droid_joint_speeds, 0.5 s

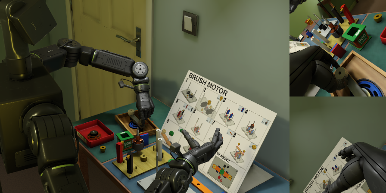R joints -6 52 -3 124 32 -5 115, 506 -221 249, 42 89 16, 90 -43 1, 81, tips 13 -10 103, 18 89 104, 3 90 105, -11 90 102, -24 88 86. L joints 82 47 -100 76 127 -67 -87, 524 212 56, 0 0 -100, 22 98 0, 14, tips 14 -21 104, 13 -57 105, 6 -37 53, -9 -36 47, -18 -35 42. Torso joints 677. Base. Camera -98 -1059 884, 40 80 -45, 90 -45 0

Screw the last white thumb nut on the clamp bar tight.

[0.00, 0.00, -0.01, -0.01, -0.04, 0.01, 0.04, 0.00, 0.000, 0.000, 0.000, 0.000, 0.000, 0.000, 0.000, 0.000, 0.000, 0.000, 0.000, 0.000, 0.000, 0.000, 0.000, 0.45, 0.29, -0.66, 0.81, -1.25, 1.16, 2.64, 0.73, -0.002, 0.007, 0.000, 0.000, -0.013, 0.000, 0.000, 0.003, 0.016, 0.003, 0.006, 0.010, 0.000, 0.003, 0.009, 0.001, 0.000, 0.000, 0.000]
